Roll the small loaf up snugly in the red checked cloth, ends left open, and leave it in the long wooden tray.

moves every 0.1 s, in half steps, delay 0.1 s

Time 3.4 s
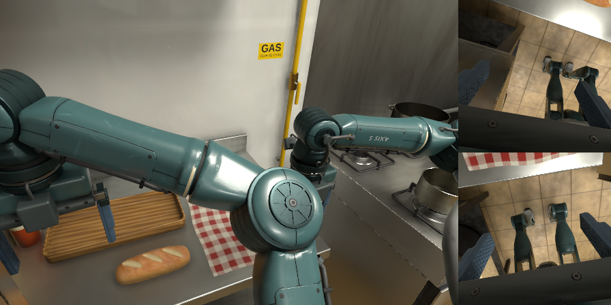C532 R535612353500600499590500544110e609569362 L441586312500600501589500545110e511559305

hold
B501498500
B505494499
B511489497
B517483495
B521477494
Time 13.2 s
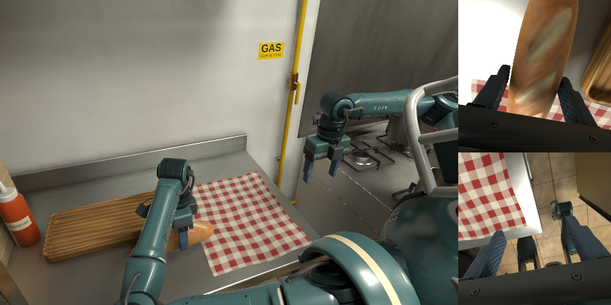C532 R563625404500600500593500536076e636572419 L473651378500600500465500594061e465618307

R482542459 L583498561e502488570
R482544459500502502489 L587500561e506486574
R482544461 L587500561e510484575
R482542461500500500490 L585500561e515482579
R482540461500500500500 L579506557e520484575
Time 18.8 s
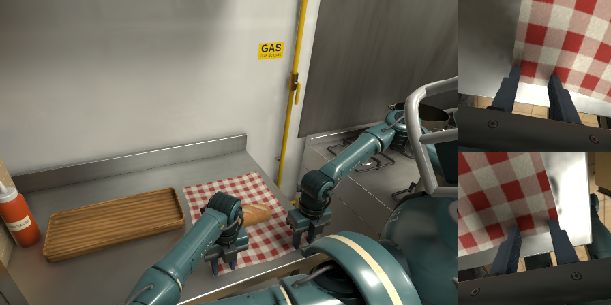C532 R554665383500600500594500534036e616588418 L497665361500600500594500535035e465609294

R488506495498500500490 L510506505500500500490
R488506495498500500490 L510506503500500500490
R488506495500498500490 L512506503500500500490
R490506495500498500491 L510506505500500500492
R492506498500500500492 L506506502500500500495
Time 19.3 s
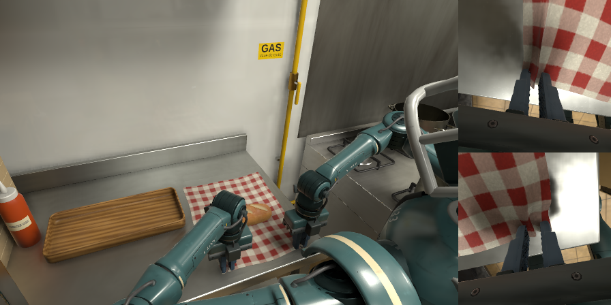C532 R551665382500600500594500535012e614588417 L500665362500600500594500534008e465610296

hold
R500506498500500500495
hold
R500506500
hold
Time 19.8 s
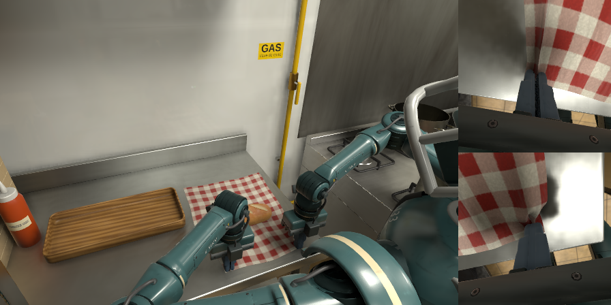C532 R550665382499600500594500534000e613588417 L501665362500600501594500534002e465610297

R500506500500500500507
R500500500
R500492500500500498514
R502482500
R502478500500500500517
R504482502
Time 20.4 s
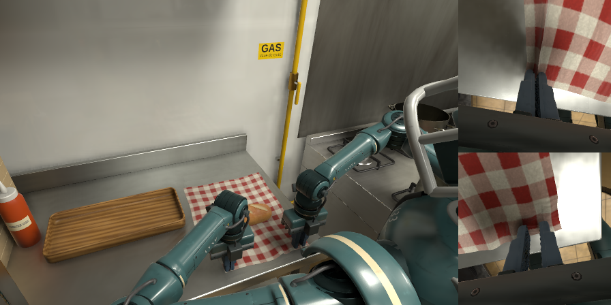C532 R551662382500600500594500534023e614587417 L501665362500600501594500534002e465610297

R504490502500500500513
R504494502
R502496502
hold
hold
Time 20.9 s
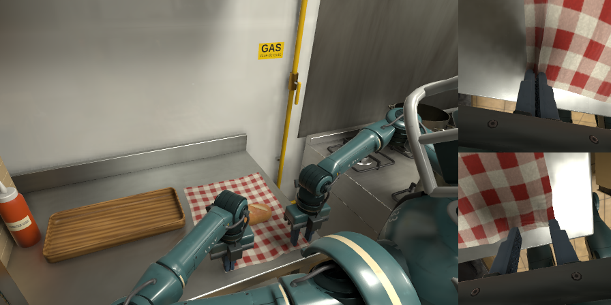C532 R551660382500600500594500534036e615586417 L501665362500600501594500534002e465610297

R500508502
R498516502
R498524502
R498526502
R500520502
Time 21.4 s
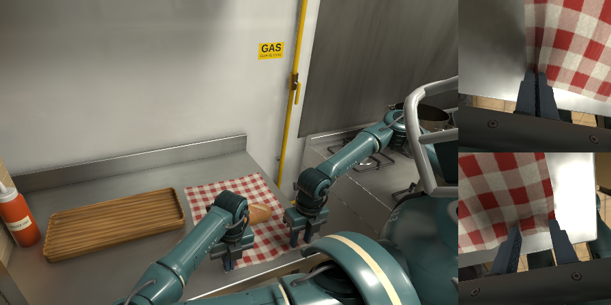C532 R551665382500600500594500534036e614588417 L501665362500600501594500534002e465610297

R498512502500500500492
R496508500
R494508500500500500490
R494508498498500500490
R492508498498500500490
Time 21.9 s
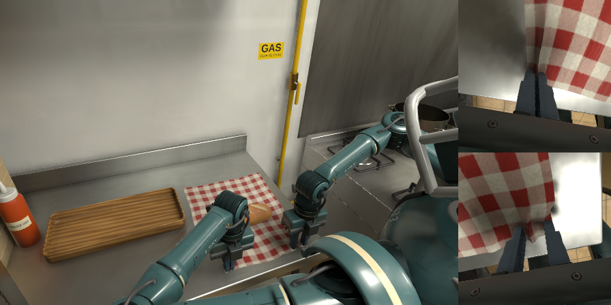C532 R550665382500600500594500534015e613589417 L501665362500600501594500534002e465610297

R492508498500500500491
R490508495500500500493
R490508495500500500495
R492508496
R496508498
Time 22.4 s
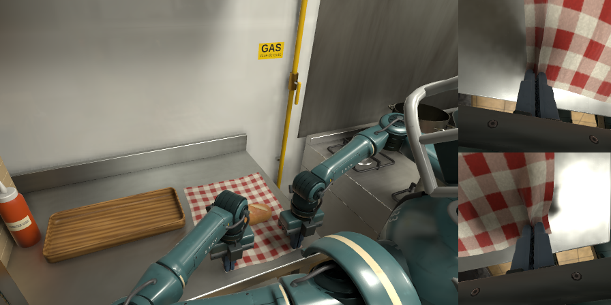C532 R548665381500600500594500534002e611589416 L501665362500600501594500534002e465610297

hold
hold
R500500502 L500498502
R502490504 L500486504
R502468508502500500500 L498462508
R501446514504500502500 L495442512
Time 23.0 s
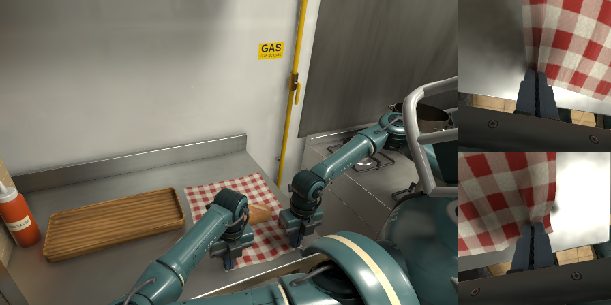C532 R548662382500600500594500534002e612588416 L500661363500600500594500534002e464610297

R497434522504500502500 L491428524
R492430530504498502500 L488422533502500500500e496484536
R486432539504500500500 L483424543
R481434549506500500500 L481428555502500502500
R477446559506500502500 L476440567
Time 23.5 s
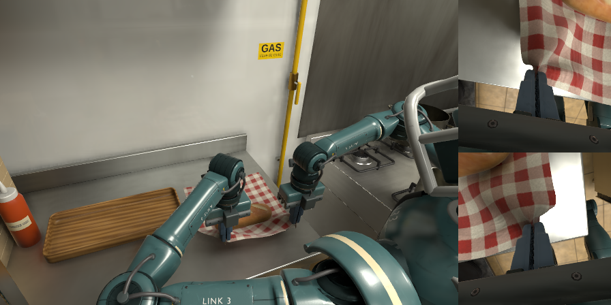C532 R544642393498600505594500534002e616579415 L496639375499600502594500534002e464607309

R474456567504500502500 L472454576502500500500e504484568
R474470575504500502500e496494496 L469472582e506480562
R472484576506500502500e490498495 L469488584502500502500e511478561
R469502578506500502500e486510497 L469508586e513482557
R470520576506500502500 L467526584504500502500
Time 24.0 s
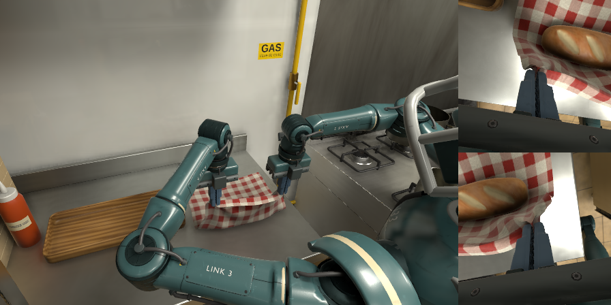C532 R538637411497600509594500534002e614579414 L489634395499600503594500534002e466602326

R474536571506500502500 L470546576
R477548559506500502500 L476564563
R483562545506500502500 L483578545504500502500
R488570531506500502500 L488584527
R493568518 L495578510
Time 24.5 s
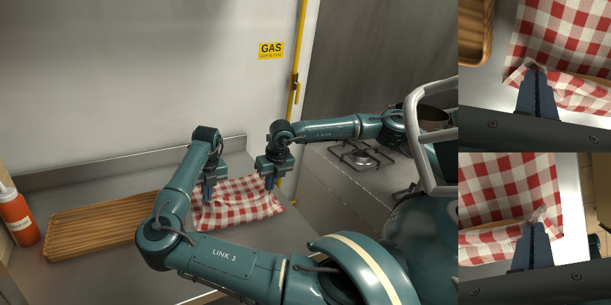C532 R533651426495599514594500534002e610588415 L483651410498600505594500534002e469608335

R495560510504500502500 L500564498
R498544504 L502544494
R498528502 L502526494502500500500
L500512496
R500506500
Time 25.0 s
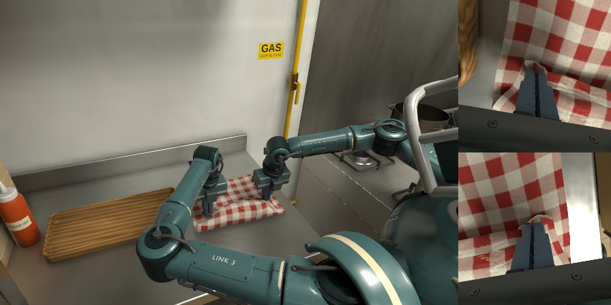C532 R532662427494599515594500534002e609593415 L484661410498600506594500534002e469612333

hold
hold
R502502500500500500518 L500502500500500500518
hold
hold
hold
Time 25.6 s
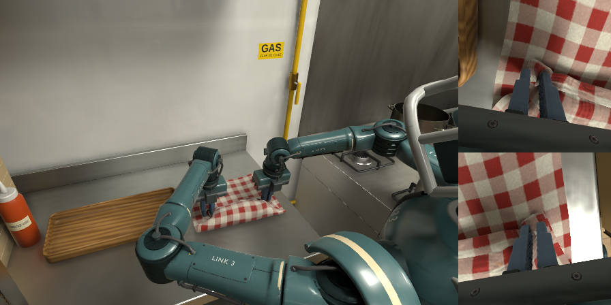C532 R532662427494599515594500535016e609593415 L483662410498600506594500534020e469612333

hold
hold
R500492502 L498494502
R498482506 L496484506
R497472518502500500504 L491470516500498500504
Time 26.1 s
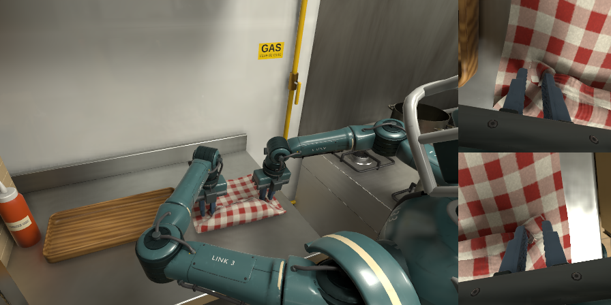C532 R532660428494599515594500534020e609593415 L483660410498600506594500534020e469611334

R494462532506500500500 L486460527502500502500
R489464551510500505504 L477464547504500502507
R484478571518500507500 L468480566508500502500
R481492589524500509504 L463492584510500505504
R476500599527500510500 L459500592512500505500
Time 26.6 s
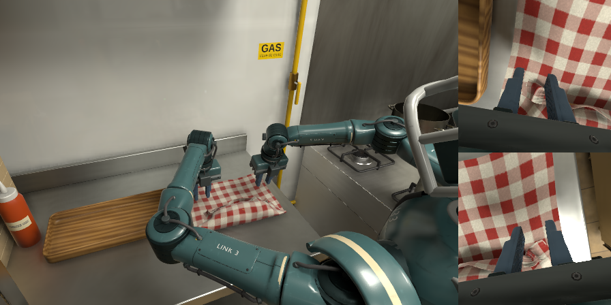C532 R528653447489595530594500534032e607591414 L475653427496599512594500535032e474608344

R478504599527500510503 L459506592512500505503
R479510591525500509500 L461514584512500505500
R482522577522500509500 L468524570510500505500
R485536553514500507500 L477538553
R490544531508500502500 L486546533
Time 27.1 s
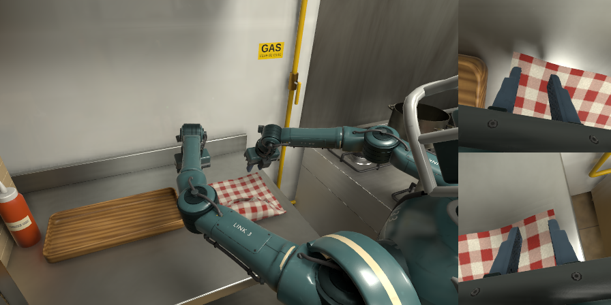C532 R524658466483587546594500534035e601599411 L467658445494598519594500535035e487608361

R493542516 L493544518502500502500
R496532508 L496534506
R500520502 L498520502
R500510500 L500512500
hold
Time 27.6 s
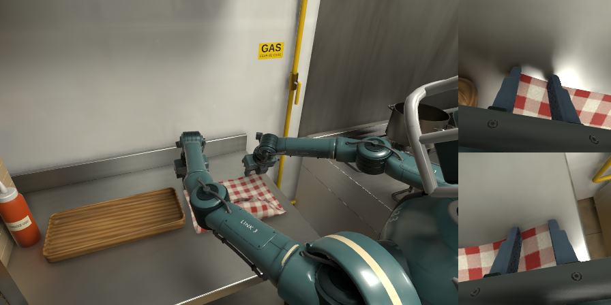C532 R523664468483586548594500534035e599604409 L466664447492598520594500535035e490611364

hold
R496508500498500500490 L502510500500500500490
R494508498498500500490 L506508502500500500490
R492508496498500500490 L508508502498500498490
R492508496498500500490 L506508502498500498490
R490508495498500500490 L508508504498500500490
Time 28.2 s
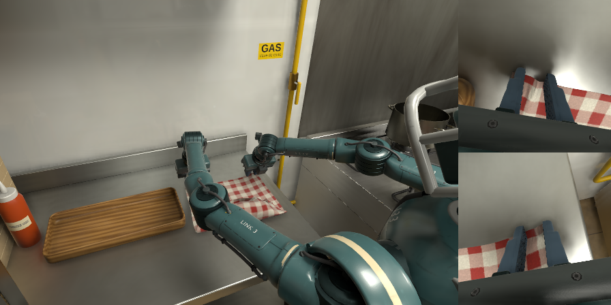C532 R522664468483586547594500534018e597605407 L467664448493598520594500534019e490611364

R490508495498500500492 L508508502500500500492
R490508495498500500494 L510508503500500500493
R490508495 L506508502
R492508496500500500495 L506508502498500500495
hold
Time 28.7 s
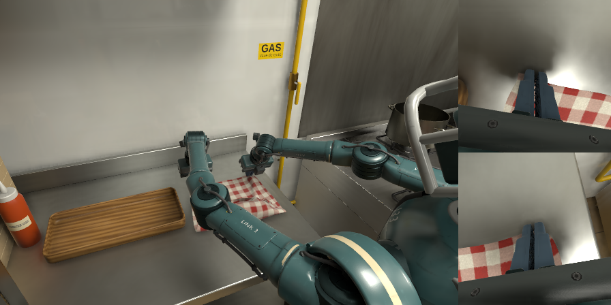C532 R520664467483586547594500534002e594606405 L469664448492598520594500534002e490611365

R500508500498500500500
hold
hold
hold
R500506498 L500506500
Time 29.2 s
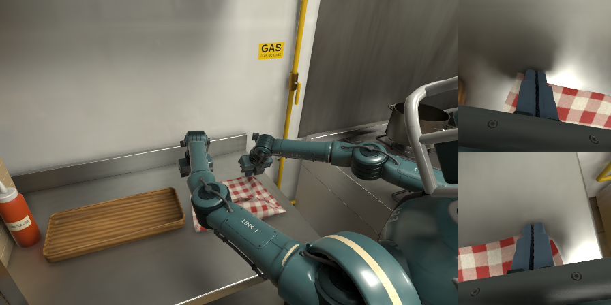C532 R520664467482586547594500534002e594606405 L470664448492598520594500534002e490611365

R500498498 L500498498
R500486496 L502488496
R500466494 L502466494498500498500
R503446490498500500500 L504448492
R507430486496500498500 L505432486496500500500
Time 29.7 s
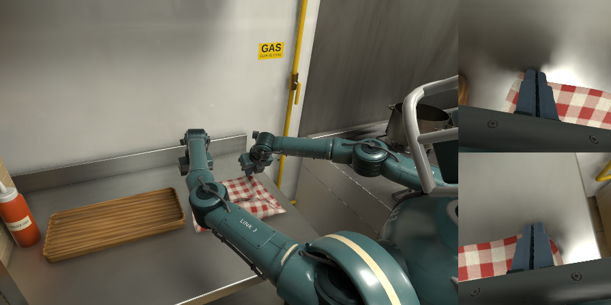C532 R520658465483587547594500534002e596601407 L470658447493598519594500534002e489608364

R509422478492500496500 L507424478496500500500
R512418467490500495500 L512420469496500498500
R517416457488500495500 L514418461496500498500
R521420447488500495500 L519422451494500498500
R526430439488500495500 L523430441494500498500
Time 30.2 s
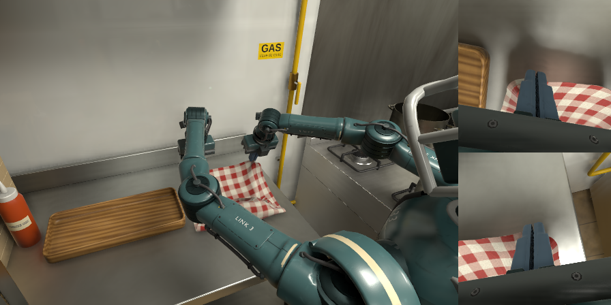C532 R523636456486591539594500534002e602586409 L473636438494599515594500534002e483599357

R528438428486500495500 L526440429494500498500
R529450420486500495500e534450504 L529450422
R531462416486500495500 L531464416494500498500
R535476412486500495500 L531474414494500496500e466486434
R535490408486500495500 L533488410494500496500e468484432
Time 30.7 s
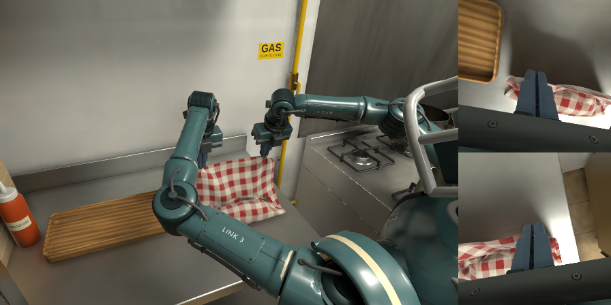C532 R531623434489595528594500535002e612574411 L481624417496599511594500534002e472595341

R535504406486500495500 L535502408494500498500
R533522408486500493500 L533520410494500498500
R533536412486500493500 L533532414494500496500
R531550420486500495500 L531546420494500496500
R528562428488500495500 L528558428494500498500
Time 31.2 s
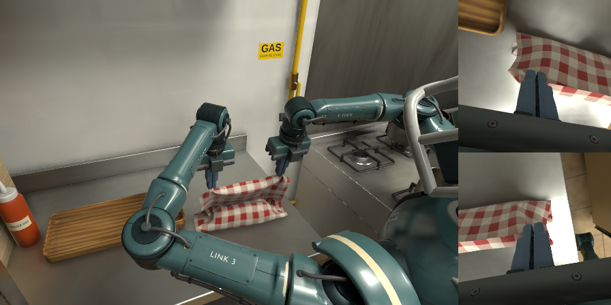C532 R539628412493598518594500535002e618573413 L489628395497600507594500534002e466598323

R524574437488500495500 L524570439494500498500
R519580447488500495500 L517576451494500498500
R514588461486500495500e493538512 L512584465494500498500
R510590473486500495500 L509586476496500498500
R505582488488500495500 L505578488496500498500
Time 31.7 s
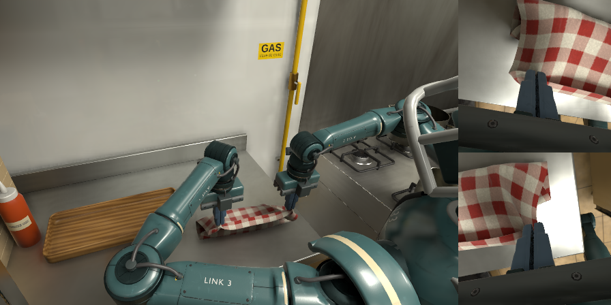C532 R545651397498600506594500535002e616582417 L494650381499600502594500535002e464605312

R502570498490500497500 L502568496
R498548504494500498500 L500548500498500500500
R498528504496500498500 L500530500498500500500
R498512502498500500500
R500504500 L500504500
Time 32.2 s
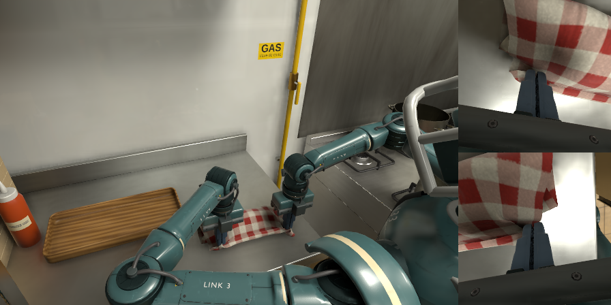C532 R545663397500600500594500535002e615590418 L495662380500600500594500535002e464608312

hold
hold
R500500500500500500520 L500500500500500500520
hold
hold
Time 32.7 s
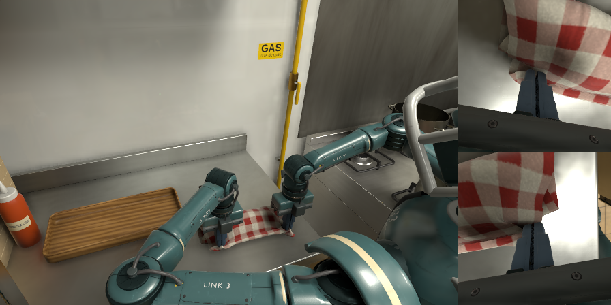C532 R545663397500600500594500534010e615590418 L495662380500600500594500535010e464608312

hold
R500498500 L500498498500500500503
R502488498 L500488496
R504476496500500500508 L500476496500498500507
R510462493 L502462496500492500500e500484502
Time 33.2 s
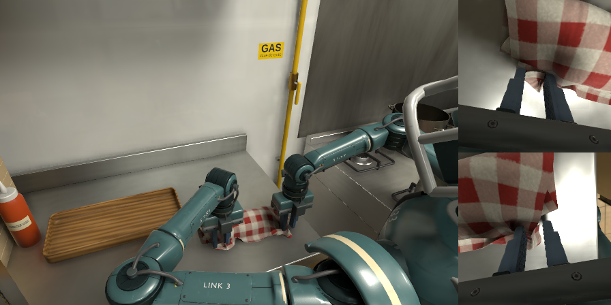C532 R545661397500600500594500535026e616589418 L495660380500600500594500535031e464608312

R517452487500500500508 L508454500502484502513e500480506
R525450483 L515458511502464504500
R533458480500500500504 L525468523504446506518
R541468480 L530478532504434508500
R545470477500500498503 L532484536505428510518
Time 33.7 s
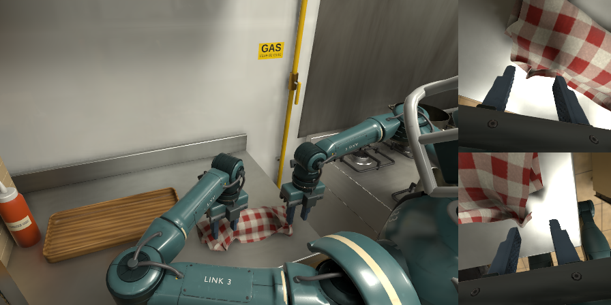C532 R552650393499600500594501535038e622581419 L499650383496600501578503562058e465604319

R545472477 L534486538505422510500
R543472476500500500504 L534486538505420510518
R545474477e518490501 L534486536505422510500e522484567
R545472477500500500504e534474498 L534486536505424510517e524466564
R543474478 L532486534505428510500e527454558
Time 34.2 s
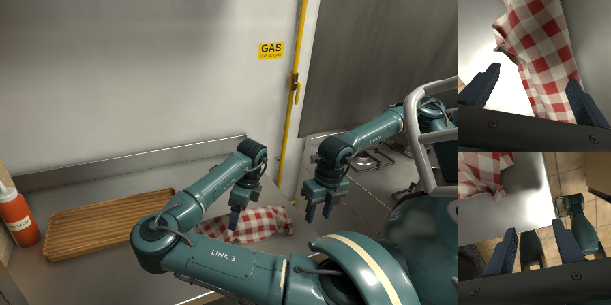C532 R564642386500600500594500535049e631576419 L508646393485599499517504598090e470600337

R539476480 L530486530506432508508e529456552
R529482484 L523490523504448506500
R519488489 L513496515502466504500e515484523
L506498506502484502500e508484508
R502498498
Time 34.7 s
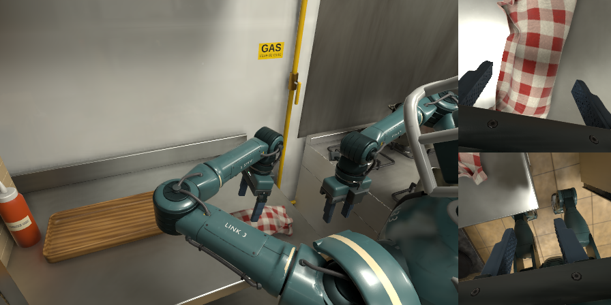C532 R572637382500600500594500535049e637572419 L514644399480598493469500595102e476593346

hold
hold
L500516502
L500532504500502500497
L498552506500504500500
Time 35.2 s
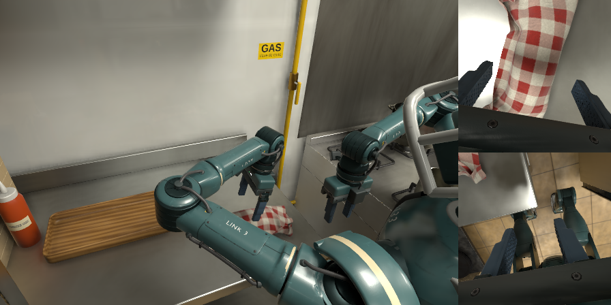C532 R572637382500600500594500535049e637572419 L514646399480598494470500595102e475594347

L498564506500506500500
L498562504
L500552502
L500540500500500500486
L500526500
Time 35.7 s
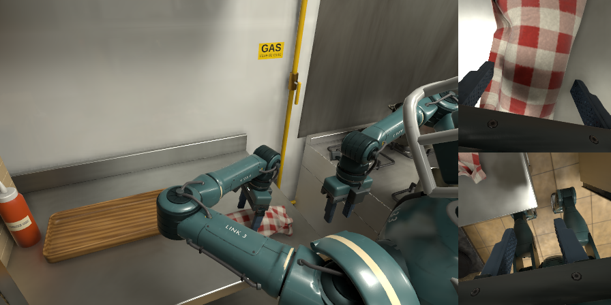C532 R572637382500600500594500534049e637572419 L513661400480598494473500596095e475601347

L500512500
hold
hold
hold
L500500500500500500497
